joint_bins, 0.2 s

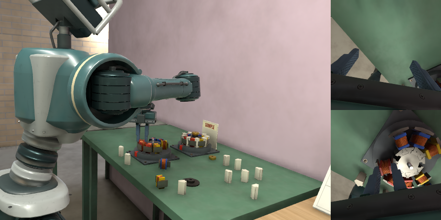R joints 91 -5 -98 79 -88 82 -136, 410 113 894, 1 0 -100, 64 -77 0, 23. L joints 115 72 -117 107 -83 85 -113, 417 370 951, 0 -1 -100, 56 -83 1, 110. Torso joints 366. Base. Camera -286 -784 1206, 67 73 -16, 74 -67 5

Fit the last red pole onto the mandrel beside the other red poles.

127 128 128 127 128 128 126 0 128 128 128 128 128 128 128 255 128 128 128 128
